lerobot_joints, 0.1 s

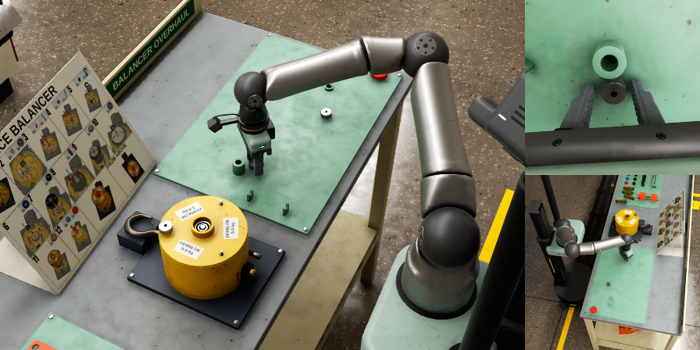R joints -112 -64 -96 107 -66 78 -8, 515 -128 949, 0 0 -100, 69 -73 0, 42. Torso joints 524. Camera -28 951 2236, 29 -60 -74, -91 -42 -1
{"j1.pos": -112.5, "j2.pos": -63.9, "j3.pos": -96.3, "j4.pos": 106.7, "j5.pos": -66.2, "j6.pos": 77.6, "j7.pos": -8.4, "grip.pos": 38, "t1.pos": 523.7}

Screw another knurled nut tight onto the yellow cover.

{"j1.pos": -112.5, "j2.pos": -63.9, "j3.pos": -96.3, "j4.pos": 106.7, "j5.pos": -66.2, "j6.pos": 77.6, "j7.pos": -8.4, "grip.pos": 0, "t1.pos": 523.7}
